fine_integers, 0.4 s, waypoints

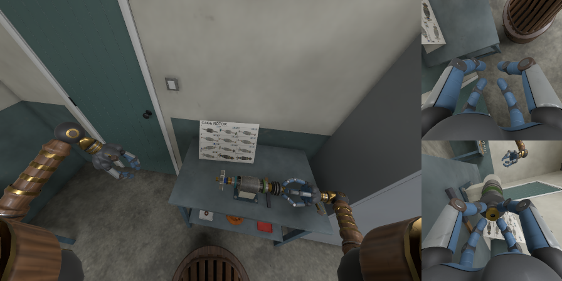R 469 -430 111, 18 98 0, 83 -15 53, 40, tips 0 -30 178, 29 0 178, 0 30 179, -30 0 178. L 493 395 287, 0 -42 -91, -96 -25 12, 42, tips 0 31 179, 31 0 179, 0 -31 179, -31 0 179. Base. Head 0 46. Camera 115 0 896, 69 0 -72, 0 -100 0
46884,-43003,11148,-10609,-15634,-17293,4032,0,-2979,17839,2945,-45,17826,-23,3013,17857,-2983,-21,17841,49319,39479,28689,22090,-16653,3688,4246,0,3127,17861,3135,-2,17877,-34,-3078,17901,-3138,33,17869,0,0,0,-17,8041

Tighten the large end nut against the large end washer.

46894,-42949,11166,-4293,-21576,-22058,3047,0,-2279,17839,2295,-45,17826,-23,2313,17858,-2283,-20,17841,49313,39469,28680,22079,-16647,3703,4265,0,3072,17839,3089,13,17872,-56,-3170,17884,-3093,-10,17831,-2,16,-1,-43,8067
